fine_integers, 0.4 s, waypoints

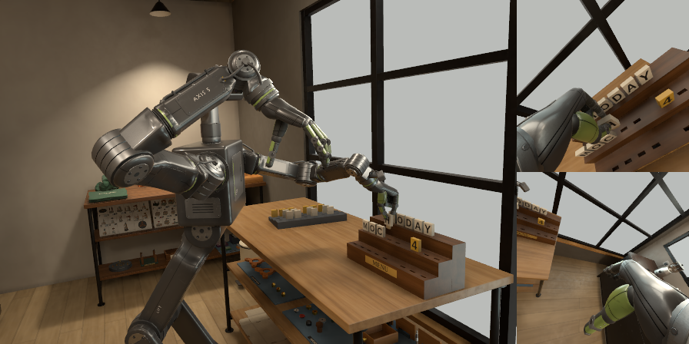R 304 -388 466, 0 0 -100, 100 0 0, 96, tips 15 -12 123, 21 106 124, 4 106 125, -13 107 122, -28 104 102. L 604 145 192, 5 3 -100, -89 -44 -6, 0, tips 15 -36 124, 16 -57 125, 7 -45 63, -10 -43 56, -22 -42 51. Base. Camera 325 -1187 566, -13 98 -15, 99 12 -6
30367,-38836,46565,-22202,-22212,-5,9600,1495,-1205,12306,2111,10566,12424,395,10633,12532,-1254,10669,12162,-2815,10436,10223,60409,14511,19231,-26251,16257,-479,20,1475,-3590,12387,1588,-5750,12515,687,-4470,6268,-1032,-4322,5570,-2186,-4171,5106,0,0,0

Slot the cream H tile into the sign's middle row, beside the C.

30376,-38856,46539,-22209,-22222,-8,9600,1492,-1200,12307,2112,10562,12425,393,10631,12533,-1256,10666,12164,-2816,10434,10224,60482,14268,15862,-26783,15394,-523,33,1703,-4892,11972,1803,-4489,12074,683,-4473,6262,-1055,-4355,5546,-2127,-4109,5185,40,-16,5
